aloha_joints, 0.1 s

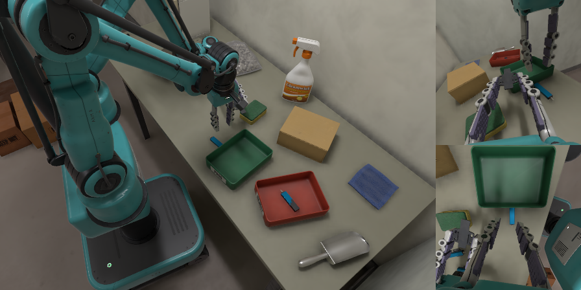R joints -17 11 135 0 90 101, 414 -63 870, 0 0 -100, -99 -10 0, 38. L joints 8 48 160 75 98 88, 498 -2 870, -1 -96 -26, -100 1 0, 40. Torso joints 63. Camera 160 -622 1583, 23 54 -81, 92 -40 -1
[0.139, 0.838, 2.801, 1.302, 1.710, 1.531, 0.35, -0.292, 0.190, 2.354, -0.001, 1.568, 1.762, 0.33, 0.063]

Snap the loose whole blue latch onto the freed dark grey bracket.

[0.139, 0.839, 2.801, 1.303, 1.711, 1.532, 0.26, -0.271, 0.309, 2.563, -0.001, 1.569, 1.549, 0.33, 0.063]
